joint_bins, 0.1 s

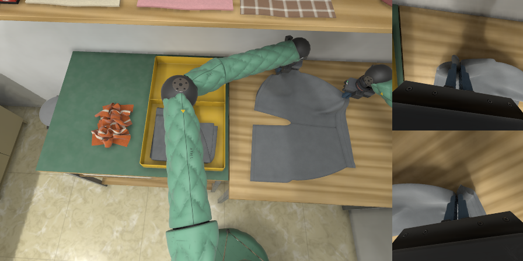R joints 88 30 -96 74 -97 75 -135, 989 -159 108, 18 1 -98, 1 -100 -1, 5. L joints 93 32 -99 79 80 -73 59, 989 170 155, 28 4 -96, 16 -99 0, 8. Torso joints 636. Base. Camera 234 311 1046, 34 13 -93, 35 -94 -1

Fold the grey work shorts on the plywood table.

129 132 128 136 125 127 130 16 130 131 129 136 126 126 135 16 128 128 128 128
